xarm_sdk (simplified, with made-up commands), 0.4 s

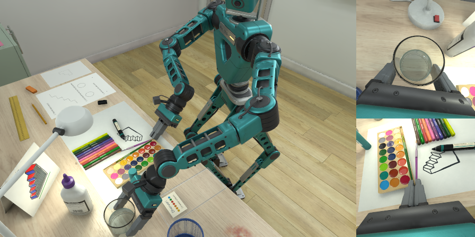R 472 233 20, 65 25 -72, 36 -93 0, 5. L 624 559 52, 64 18 -74, 28 -96 0, 81. Camera 573 927 751, -20 -71 -68, -96 27 0
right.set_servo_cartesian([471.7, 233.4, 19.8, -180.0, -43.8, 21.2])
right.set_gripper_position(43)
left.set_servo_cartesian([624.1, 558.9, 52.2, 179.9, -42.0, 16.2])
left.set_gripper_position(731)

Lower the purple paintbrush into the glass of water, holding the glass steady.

right.set_servo_cartesian([471.4, 233.1, 23.7, -180.8, -44.0, 22.3])
right.set_gripper_position(17)
left.set_servo_cartesian([624.1, 559.0, 55.2, 179.9, -42.1, 16.2])
left.set_gripper_position(606)
